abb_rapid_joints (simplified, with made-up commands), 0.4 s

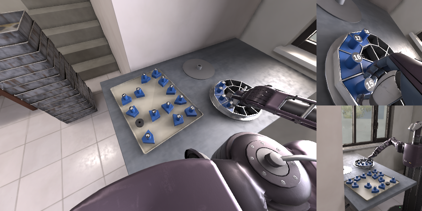R joints 80 117 -103 131 39 -60 83, 267 -480 57, 0 0 -100, 64 -77 0, 29, tips 13 19 105, 20 61 105, 6 61 106, -8 35 50, -18 34 45. Torso joints 624. Base. Head -20 57. Camera 115 -27 512, 51 -18 -84, -34 -94 0
MoveAbsJ [80.1,117.5,-103.3,131.3,39.1,-59.9,82.6], v10, fine, tool0;
g_MoveTo 29.1;
Set_thumb [12.6,19.0,104.8];
Set_index [19.9,60.7,105.3];
Set_middle [5.5,60.8,105.6];
Set_ring [-8.3,34.7,50.3];
Set_little [-18.2,34.1,45.0];
Set_torso [624.2];
Set_base [0.0,0.0,0.0];
Set_head [-20.0,57.4];

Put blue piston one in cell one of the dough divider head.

MoveAbsJ [80.0,117.7,-102.7,131.5,39.7,-60.1,82.2], v10, fine, tool0;
g_MoveTo 29.9;
Set_thumb [12.7,18.5,104.8];
Set_index [19.9,59.8,105.2];
Set_middle [5.5,61.0,105.5];
Set_ring [-8.2,33.8,55.2];
Set_little [-17.2,32.1,47.9];
Set_base [0.1,-0.1,0.0];
